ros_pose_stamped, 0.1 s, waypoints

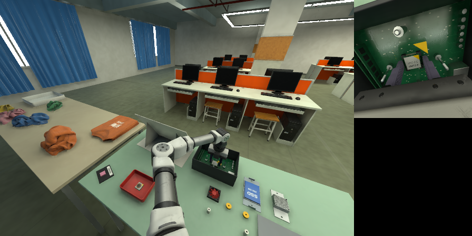R 808 -147 34, -1 0 -100, -33 -94 0, 46. Base. Camera 259 15 672, 85 14 -51, 16 -99 0
pose: {position: {x: 0.8080, y: -0.1472, z: 0.0337}, orientation: {x: -0.986, y: 0.167, z: 0.007, w: 0.001}}
gripper: {position: 0.0460}
base: {forward: 0.0000, left: 0.0000, turn_left: 0.000}

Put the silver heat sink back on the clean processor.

pose: {position: {x: 0.8082, y: -0.1472, z: 0.0335}, orientation: {x: -0.986, y: 0.167, z: 0.006, w: -0.003}}
base: {forward: 0.0001, left: 0.0004, turn_left: 0.000}
